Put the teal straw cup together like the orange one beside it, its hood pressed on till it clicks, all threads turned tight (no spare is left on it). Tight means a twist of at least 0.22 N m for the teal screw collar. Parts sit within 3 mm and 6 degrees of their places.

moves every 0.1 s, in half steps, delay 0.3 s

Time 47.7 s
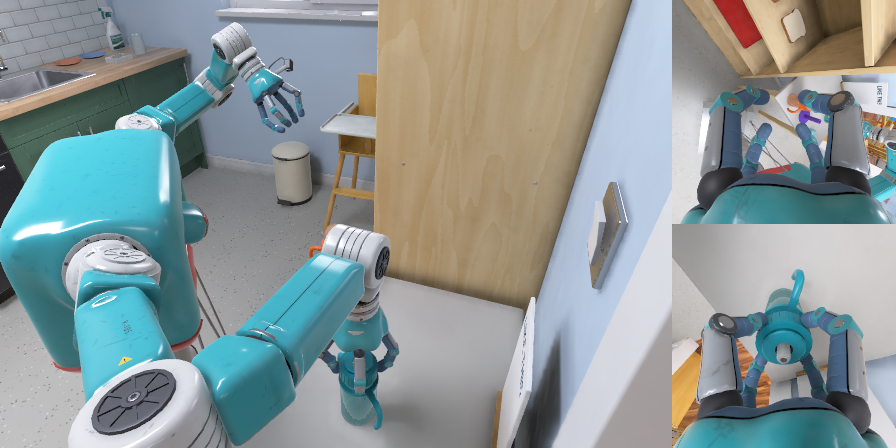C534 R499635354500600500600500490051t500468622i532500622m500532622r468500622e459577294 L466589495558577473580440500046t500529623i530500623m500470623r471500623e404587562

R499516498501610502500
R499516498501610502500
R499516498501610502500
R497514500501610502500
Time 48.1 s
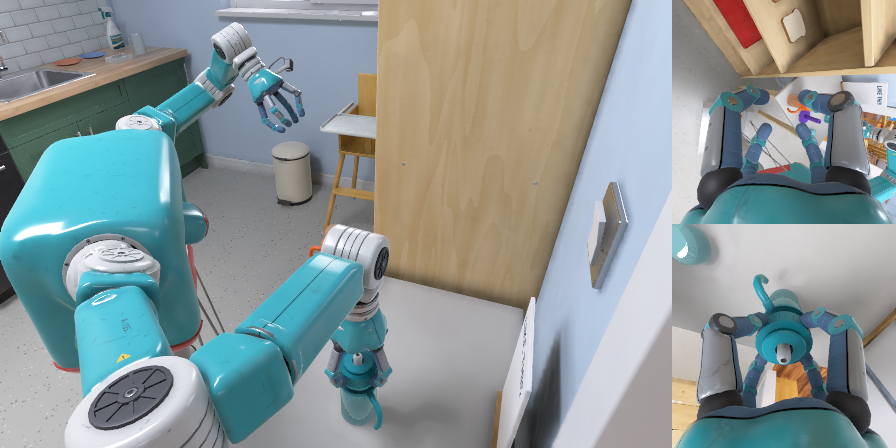C534 R499635354501600500561500421051t500468622i532500622m500532622r468500622e458576294 L466589495558577473580440500046t500529623i530500623m500470623r471500623e405587562

R496514498501610502500
R499514498501610502500
R499514498502610503500
R497514500501610502500e501496502
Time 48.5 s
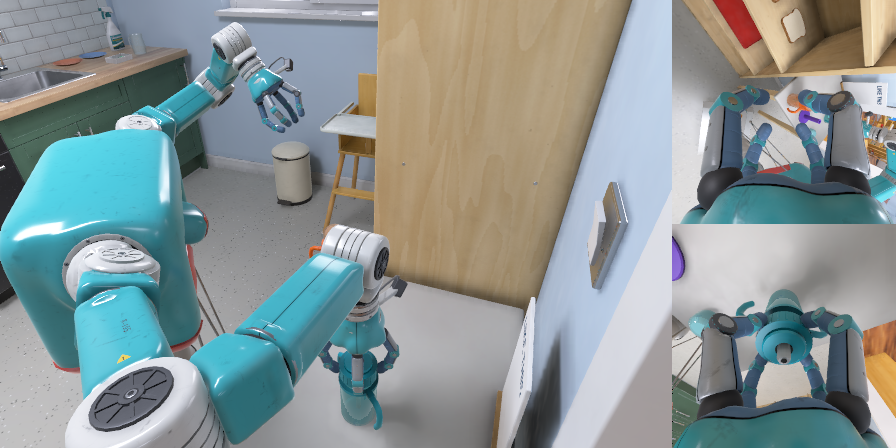C534 R499635354501600500484500401051t500468622i532500622m500532622r468500622e459576294 L466589495558577473580440500046t500529623i530500623m500470623r471500623e405587562

R497514500500610503500
R499514498501610502500
R499514498501610502500
R497514500501610502500
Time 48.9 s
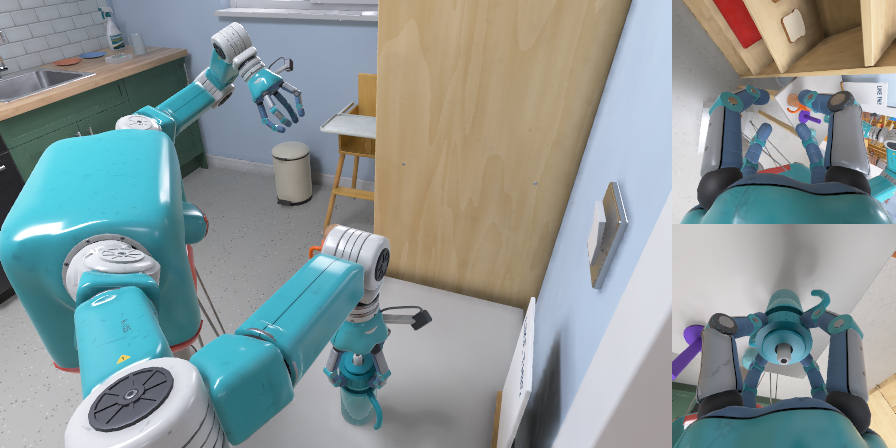C534 R499635354501600500417501444051t500468622i532500622m500532622r468500622e459576294 L466589495558577473580440500046t500529623i530500623m500470623r471500623e405587562

R497514500501610502500
R499514498501610502500
R499512498501610502500
R499512498501610502500
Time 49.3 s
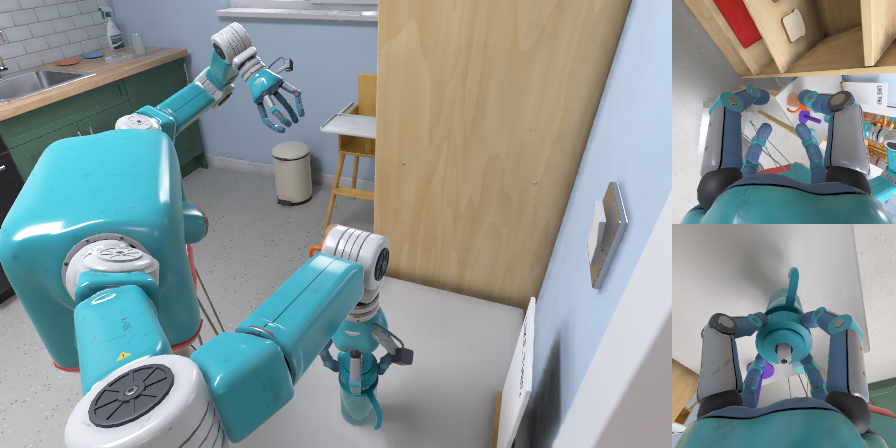C534 R499635354501600500402501522051t500468622i532500622m500532622r468500622e459575294 L466589495558577473580440500046t500529623i530500623m500470623r471500623e405587562

R499512498501610502500
R497512500501610502500e501498502
R499512498501610502500e501498502
R499512498501586502500e500498500
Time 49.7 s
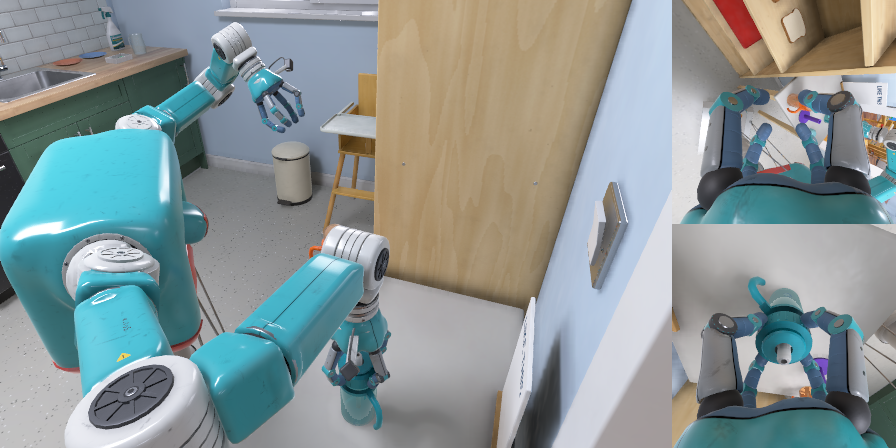C534 R499635354501600500449500586051t500468622i532500622m500532622r468500622e459576294 L466589495558577473580440500046t500529623i530500623m500470623r471500623e405587562

R499512498501542502500
hold
hold
R499508498t500518493i474500490m500473489r527500489
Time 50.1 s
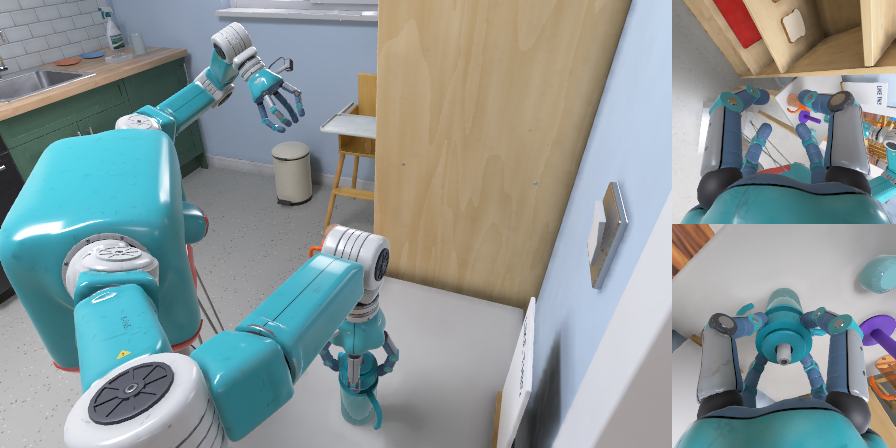C534 R499636354501600500521500598051t500468622i532500622m500532622r468500622e459575294 L466589495558577473580440500046t500529623i530500623m500470623r471500623e404587562

R499504498t500506499i491500498m500490498r510500498
R499502498t500499500i501500500m500501500r499500500
R498498497t500498500i502500500m500502500r498500500
R496496498t500497500i503500500m500503500r497500500
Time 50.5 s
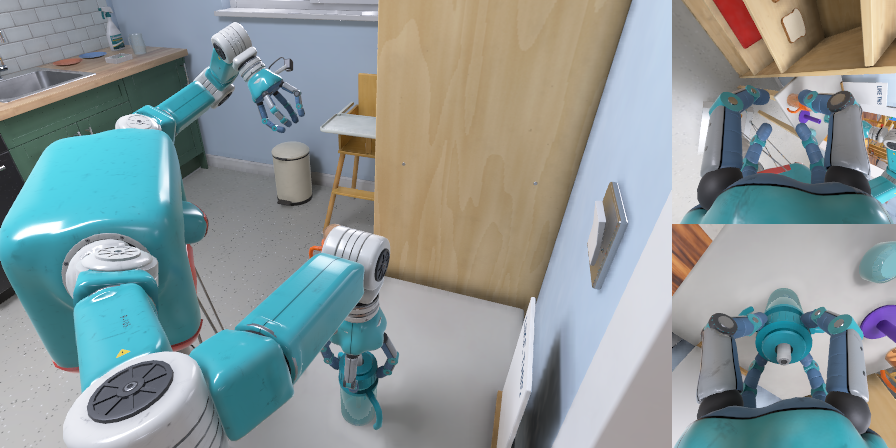C534 R499635354500600501526499597051t500468622i532500622m500532622r468500622e458575294 L466589495558577473580440500046t500529623i530500623m500470623r471500623e404587562

R497496500500492500500t500496500i503500500m500503500r497500500
R500496500500454500500t500495500i505500500m500505500r495500500
R500496500499412498500i504500500
R499496498499394498500t500498501i503500501
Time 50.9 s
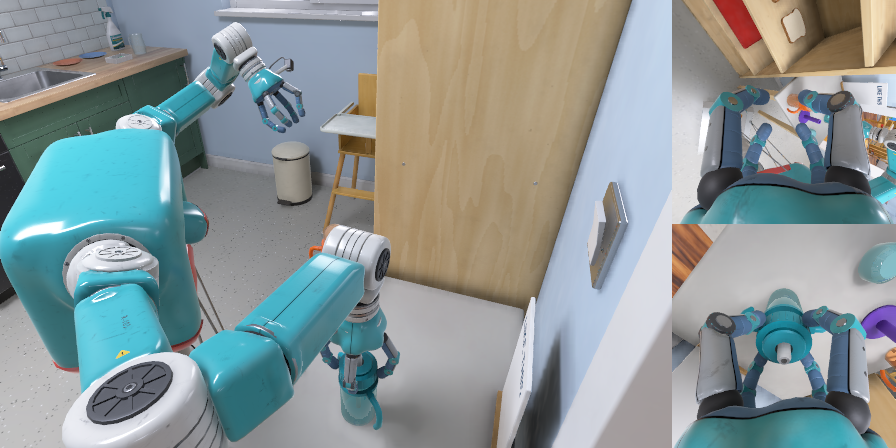C534 R499635354500600501526499597056t500465622i535500622m500535623r465500623e458574294 L466589495558577473580440500046t500529623i530500623m500470623r471500623e404587562

R497498500500392500500t500499501i502500501
R497498500500390500500
R500498500499390498500
R500498500499390498500
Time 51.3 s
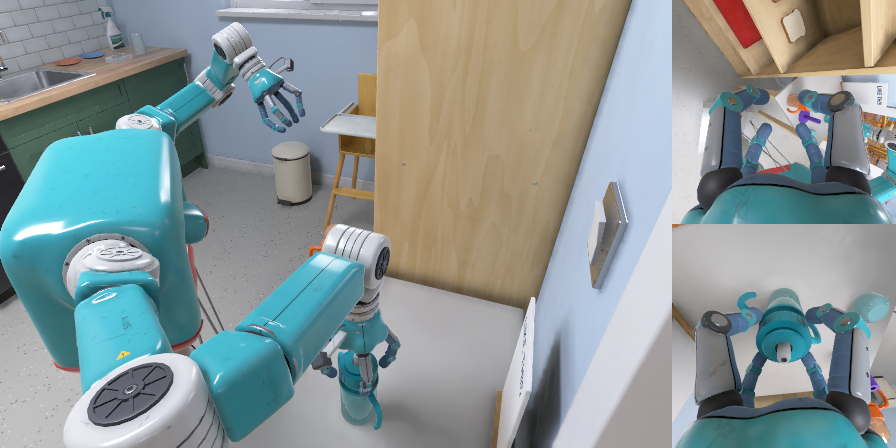C534 R499635354500600500472500596065t500460623i539500622m500539623r461500623e458575294 L466589495558577473580440500046t500529623i530500623m500470623r471500623e404586562

R499498498500390500500
R499498498500392500500
R499498498499392498500e498494501
R498498501499390498500
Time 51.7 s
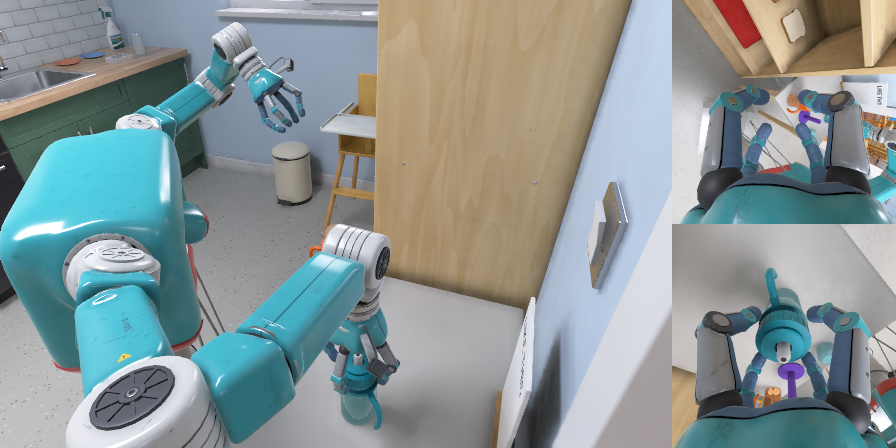C534 R499635354500600500410500544066t500460623i540500623m500540623r460500623e459576294 L466589495558577473580440500046t500529623i530500623m500470623r471500623e404586562

R498496501500390500500
R497498500500390500500
R499498498500390500500
R499498498500390500500
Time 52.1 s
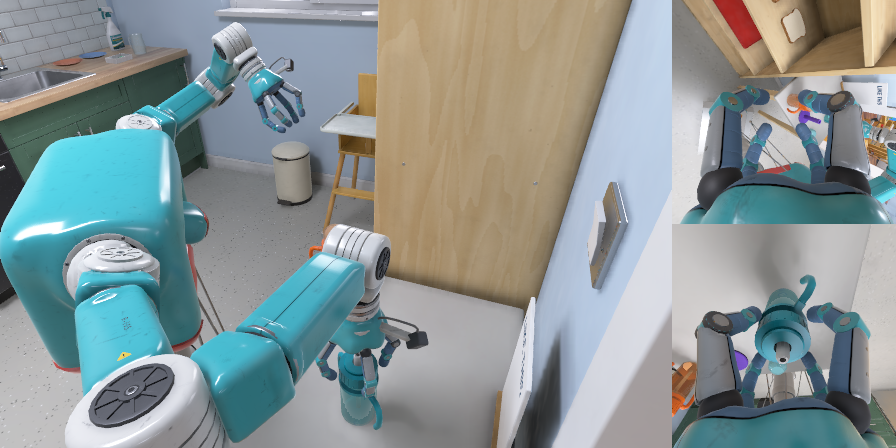C534 R499635354500600500407500464066t500460623i540500623m500540623r460500623e459575294 L466589495558577473580440500046t500529623i530500623m500470623r471500623e404587562

R500498500500390500500
R500498500500390497500
R497498500500390497500
R497496500500390500500
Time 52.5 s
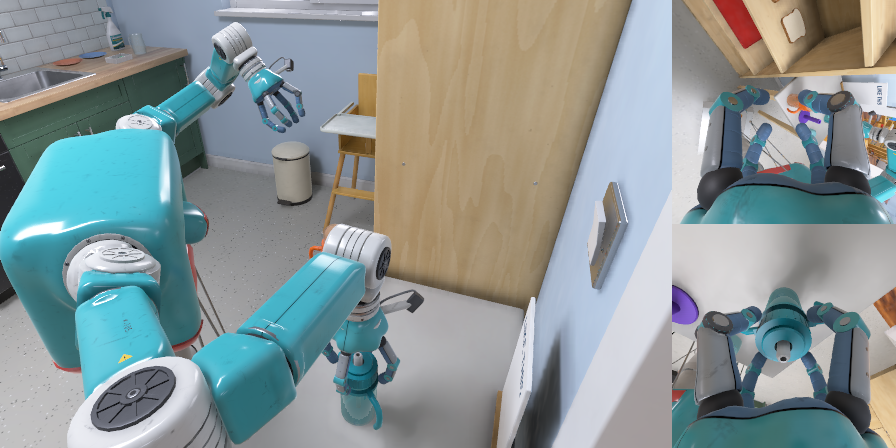C534 R499635354499600500463500407066t500460623i540500623m500540623r460500623e459576294 L466589495558577473580440500046t500529623i530500623m500470623r471500623e404587562

R499498498498390501500e501496502
R500498500500392500500
R498496501502392499500
R497498500499390498500
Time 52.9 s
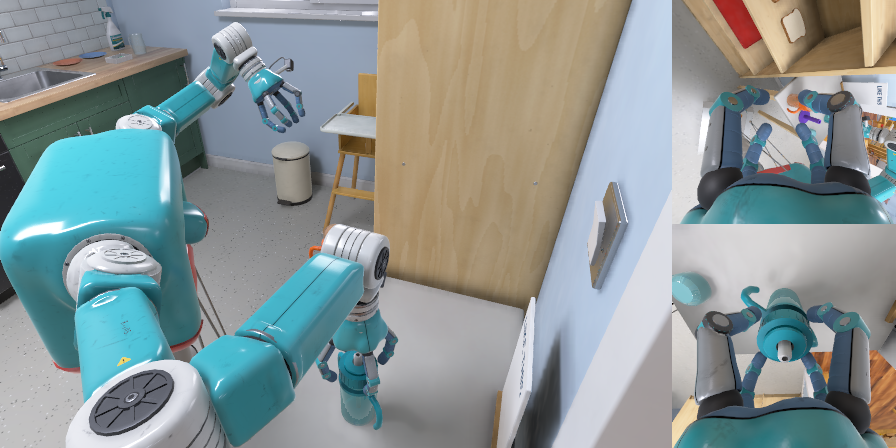C534 R499635354500600500544500410066t500460623i540500623m500540623r460500623e459576294 L466589495558577473580440500046t500529623i530500623m500470623r471500623e404587562

R499498498499390498500
R500498500500390500500
R500498500500390500500
R499498498500390500500
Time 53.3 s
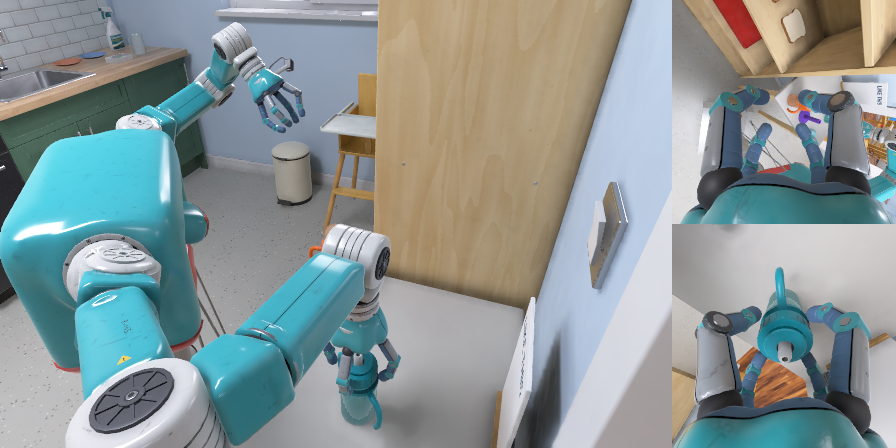C534 R499635354500600500595500470066t500460623i540500623m500540623r460500623e459576294 L466589495558577473580440500046t500529623i530500623m500470623r471500623e405587562

R499498498499398498500
R498498501499436498500
hold
R500496500500496500500
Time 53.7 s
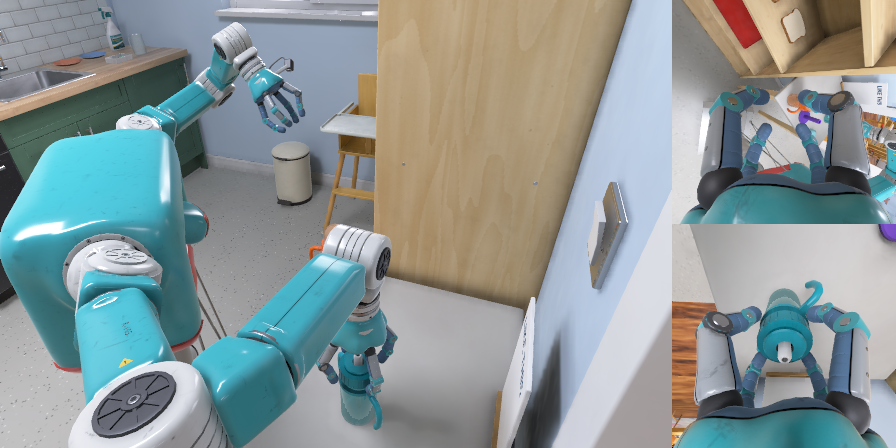C534 R499635354500600500586500550066t500460623i540500623m500540623r460500623e459577294 L466589495558577473580440500046t500529623i530500623m500470623r471500623e405587562

R499498498
hold
hold
hold
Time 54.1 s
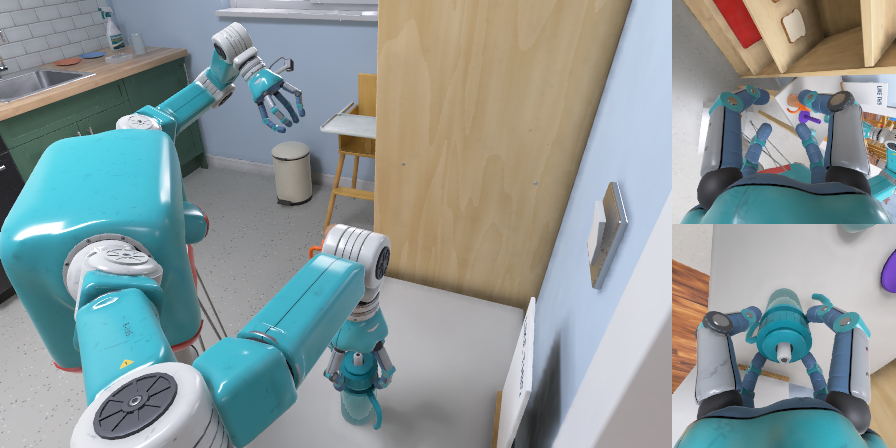C534 R499635354500600500569500573066t500460623i540500623m500540623r460500623e459577294 L466589495558577473580440500046t500529623i530500623m500470623r471500623e405587562

Rt500505500i495500500m500496500r505500500
hold
Rt500505500i495500500m500496501
Rt500505500i495500500m500496500r504500500
Rt500505500i495500500m500495500r504500500
Rt500506500i495500500m500498500r504500500
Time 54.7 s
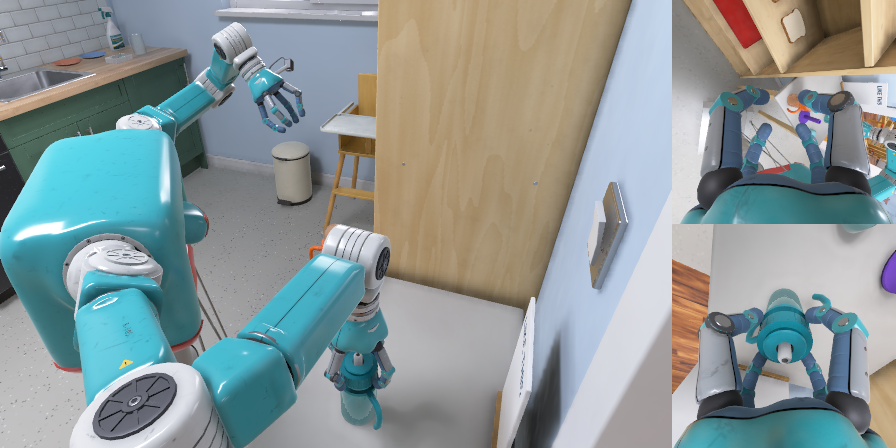C534 R499635354500600500569500573061t500463623i537500623m500538623r463500623e459577294 L466589495558577473580440500046t500529623i530500623m500470623r471500623e405587562

Rt500505499i493500499m500493499r506500499
Rt500514495i480500493m500479494r520500494
Rt500523490i468500485m500466485r532500486
Rt500525488i465500482m500463482r535500483
R498502501
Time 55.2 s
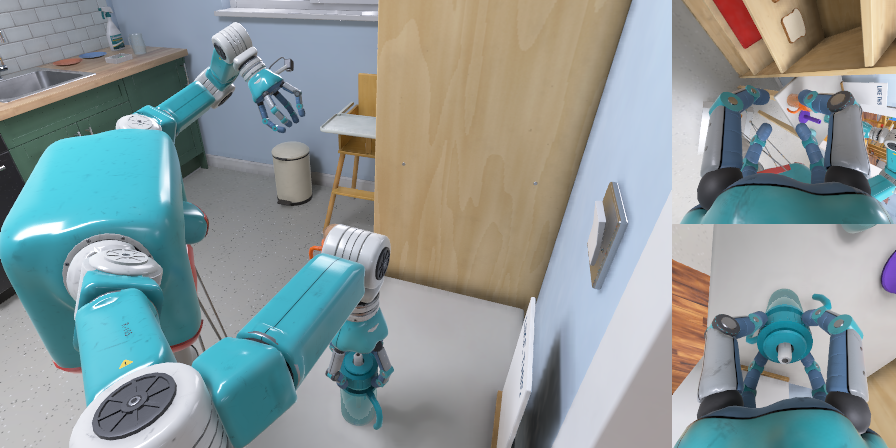C534 R499635354500600500569500573055t500468624i534500624m500536623r466500623e459577294 L466589495558577473580440500046t500529623i530500623m500470623r471500623e405587562

R498510501e501496502
R497514500500524500500
R497514500501568502500t500523490m500464483
R500512500501600502500
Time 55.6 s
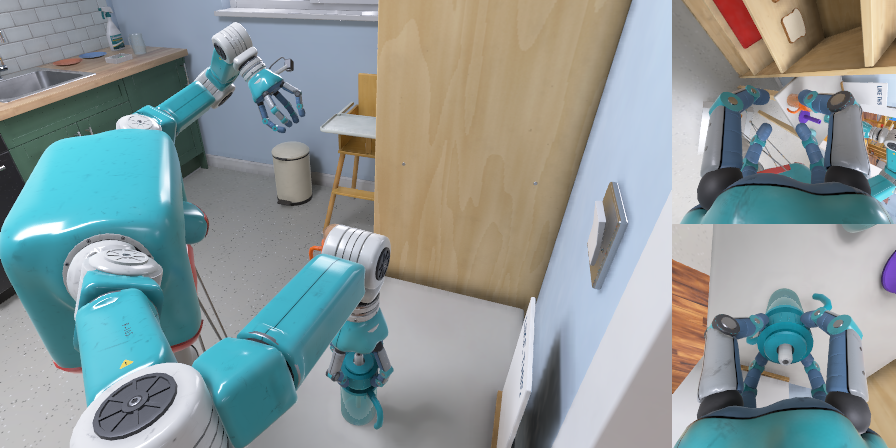C534 R499635354500600500569500573051t500470623i532500622m500534623r468500622e459577294 L466589495558577473580440500046t500529623i530500623m500470623r471500623e405587562

R500512500501610502500
R499512498501610502500
R499512498502612503500
R500512497502612503500
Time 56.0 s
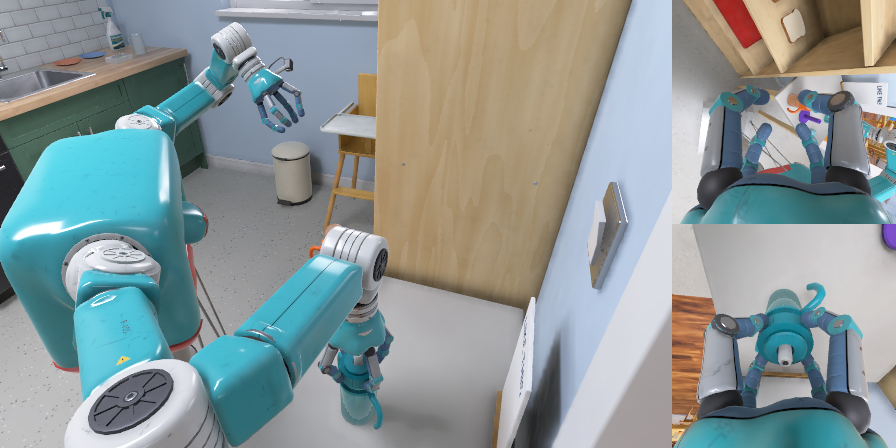C534 R499635354501600500593499537051t500470622i532500622m500534623r468500622e459576294 L466589495558577473580440500046t500529623i530500623m500470623r471500623e404587562

R500512497500612503500
R499512498500612503500i466501484m500465483r533501484
R500512497501612502500e498494501
R499510496501612502500
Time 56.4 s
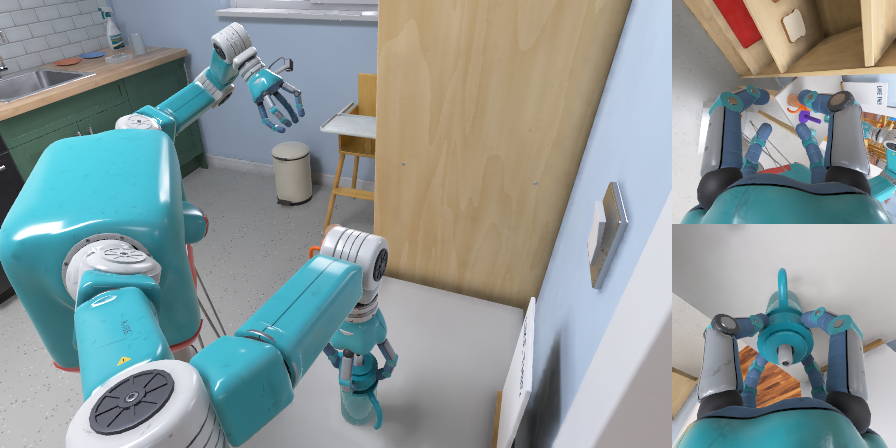C534 R499636354501600501590500457051t500470622i532500622m500534623r468500622e459577294 L466589495558577473580440500046t500529623i530500623m500470623r471500623e404587562

R498510497501612502500i466501484r533501484
R498510497501612502500i466501484r533501484
R498510497501612502500i466501484r533501484
R498510497501610502500i466502484r533502484
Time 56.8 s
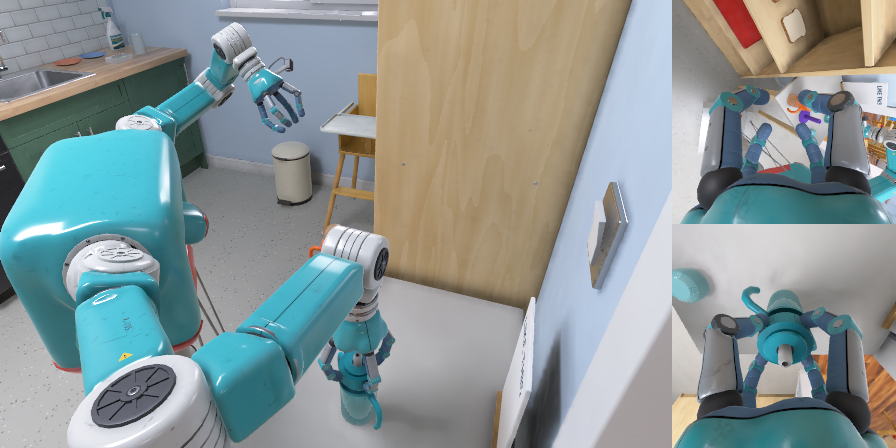C534 R499636354501600500529500404051t500470622i532500622m500534622r468500622e459576294 L466589495558577473580440500046t500529623i530500623m500470623r471500623e405587562

R498510497501612502500i466502484r533502484
R495510496501612502500i466502484r533502484
R495510496501612502500i466502484r533502484
R496510498501610502500i466502484r533502484
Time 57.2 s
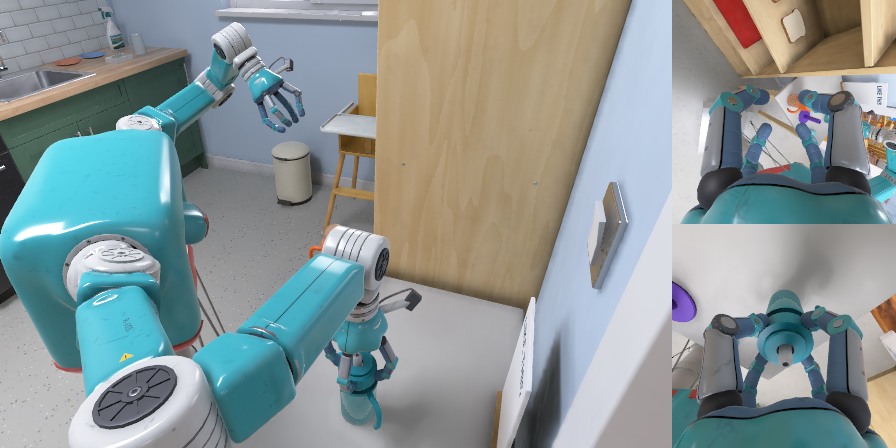C534 R499636354501600500449501414051t500470622i532500622m500534622r468500622e459576294 L466589495558577473580440500046t500529623i530500623m500470623r471500623e405587562

R496510498501612502500i466502484r533502484
R496510498500612503500i466502484r533502484
R496510498500610503500i466502484r533502484e501494502
R496510498501612502500i466502484r533502484
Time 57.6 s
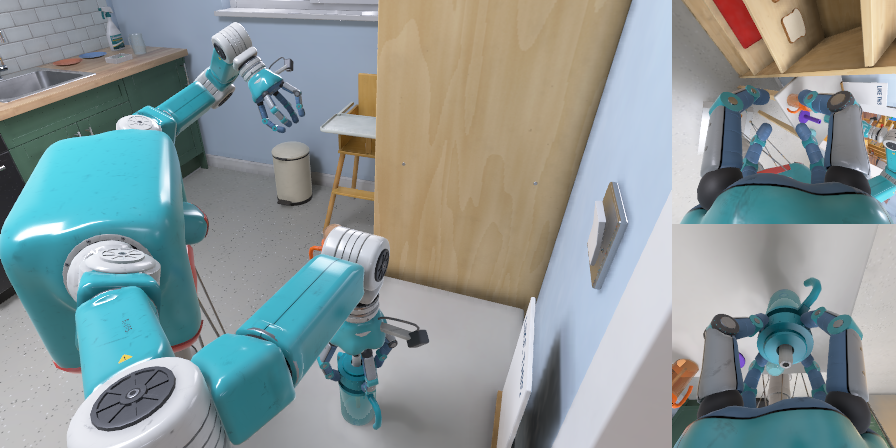C534 R499636354501600500402501479051t500470622i532500622m500534622r468500622e459576294 L466589495558577473580440500046t500529623i530500623m500470623r471500623e405587562

R496508501501612502500i466502484r533502484
R496508501501612502500i466502484r533502484
R497508500501612502500i466502484r533502484
R497508500501610502500i466502484r533502484
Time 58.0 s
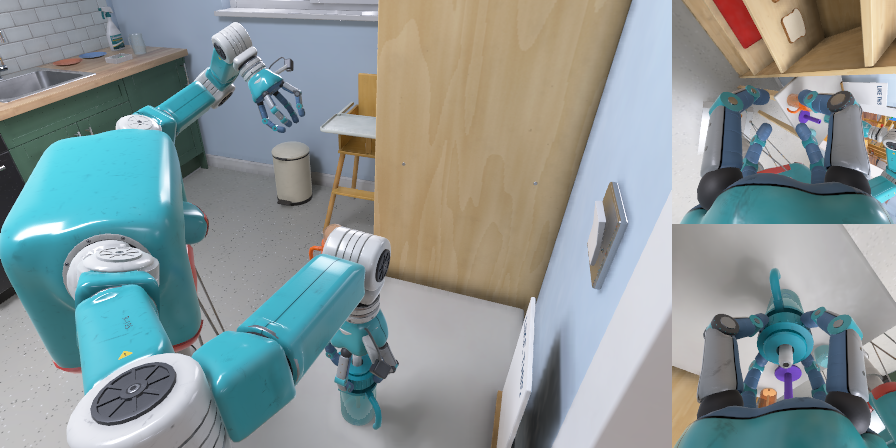C534 R499636354501600500419500558051t500470622i532500622m500534622r468500622e459575294 L466589495558577473580440500046t500529623i530500623m500470623r471500623e405587562

R497508500501610502500i466503484r533503484
R497508500501586502500i466503484r533503484
R498508501501544502500i466503484r533503484
Ri466503484r533503484
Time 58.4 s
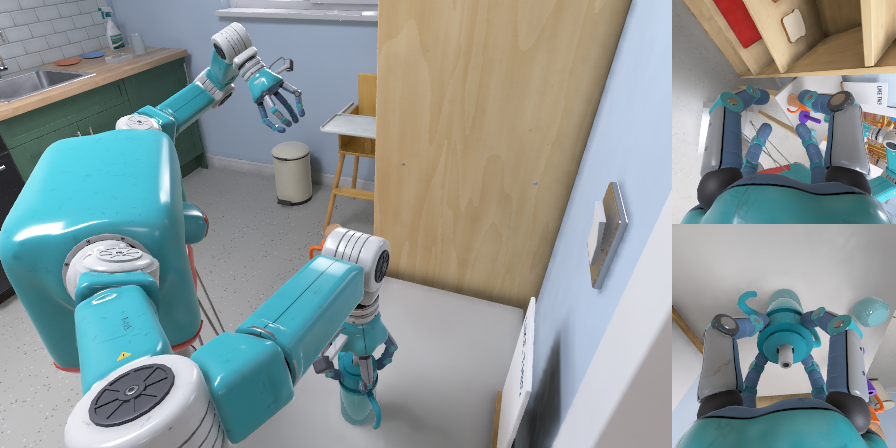C534 R499636354500600500488500599051t500470622i532500622m500534622r468500622e458575294 L466589495558577473580440500046t500529623i530500623m500470623r471500623e405587562

Ri466503484r533503484
Ri466503484r533503484
R498506501t500512496i482502494m500481494r518502494
R498504501t500499500i499500500m500499500r501500500
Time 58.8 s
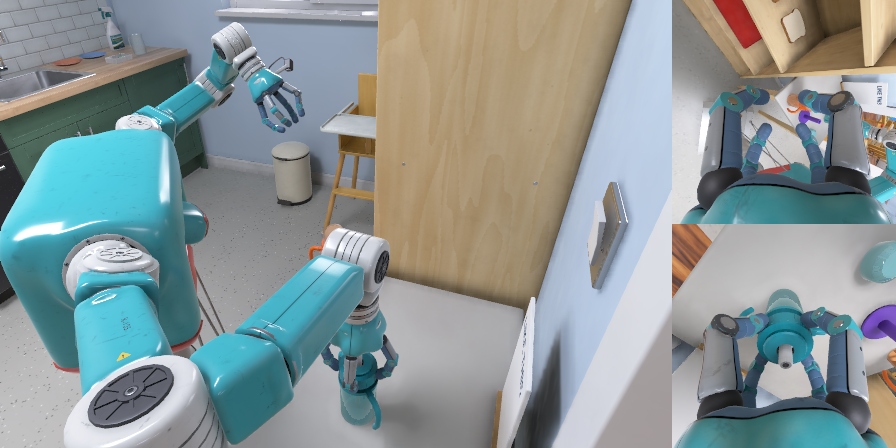C534 R499636354500600501527499596051t500470622i532500622m500534622r468500622e458575294 L466589495558577473580440500046t500529623i530500623m500470623r471500623e405587562

R498500501t500499500i501500500m500501500r499500500
R497498500500498500500t500498500i502500500m500502500r498500500
R497498500t500497500i503500500m500503500r497500500
R499496498t500494500i505500500m500505500r495500500
R500496500498474501500t500494500i505500500m500505500r495500500
R500496500498430501500m500502500
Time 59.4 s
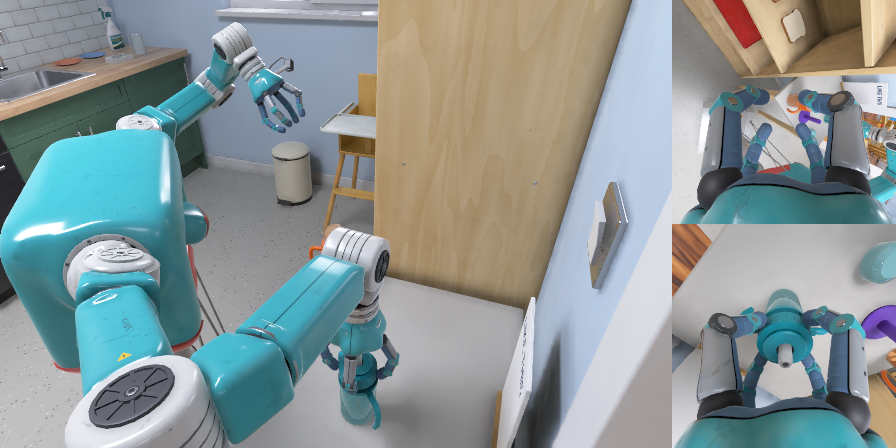C534 R499636354500600501526499597056t500467623i535500623m500537623r465500622e458575294 L466589495558577473580440500046t500529623i530500623m500470623r471500623e405587562

R498496501500402500500r498500501
R497498500502394499500t500499501
R497498500499390498500e497492500
R499498498499390498500
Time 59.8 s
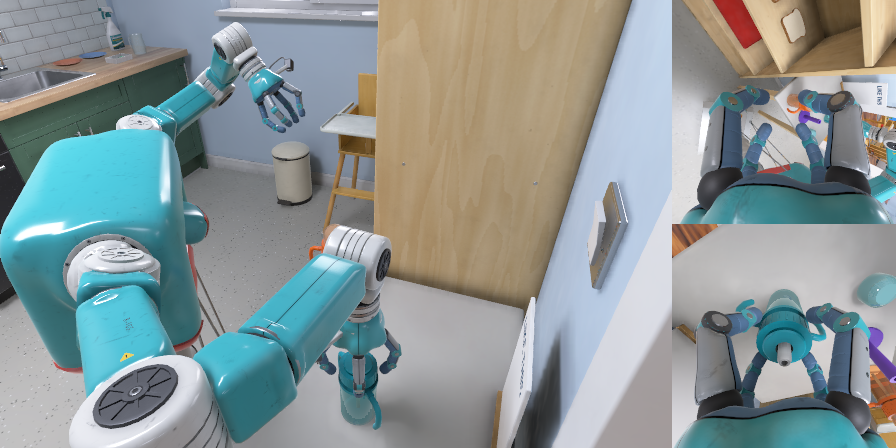C534 R499636354499600500492500600066t500461623i539500623m500541623r460500622e459576294 L466589495558577473580440500046t500529623i530500623m500470623r471500623e405587562

R500496500500390500500
R499498498500390500500
R499498498500390500500
R497498500500390500500i500500501
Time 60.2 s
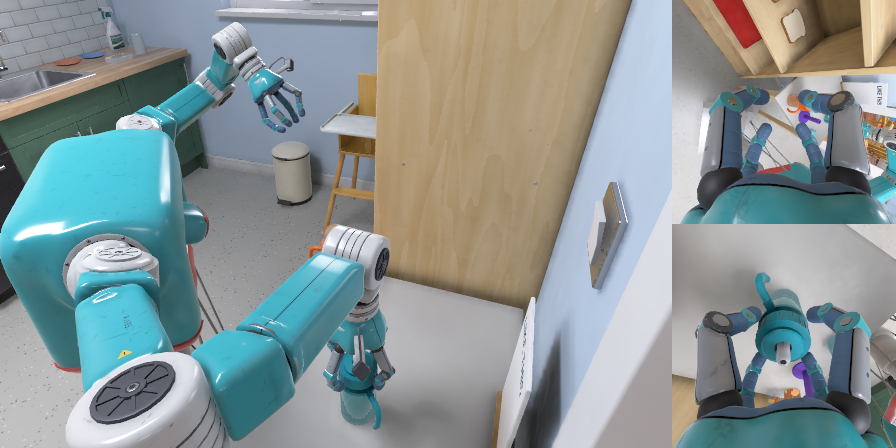C534 R499636354500600500416500554067t500460623i540500623m500540623r460500623e459575294 L466589495558577473580440500046t500529623i530500623m500470623r471500623e405587562

R498498501500390500500
R500498500500390497500
R499498498500390497500
R497498500500392500500
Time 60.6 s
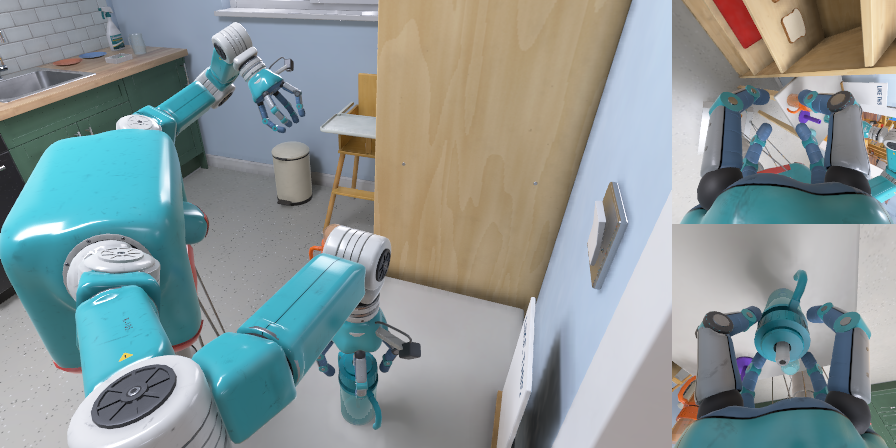C534 R499636354499600500401499485067t500460623i540500623m500540623r460500623e459575294 L466589495558577473580440500046t500529623i530500623m500470623r471500623e405587562

R497498500500390500500
R500498500500390500500
R499496498499390498500e500494503
R499496498499390498500
